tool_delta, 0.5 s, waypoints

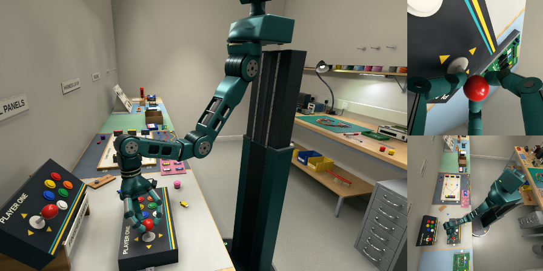R -147 456 500, 45 68 -58, 41 -74 -54, 28, tips 0 -21 151, 20 12 151, -19 11 152. Base. Camera 553, 1 33 94, 100 -4 0

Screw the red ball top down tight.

R502500501500411582485t500508496i486492494m514491493 B500500500
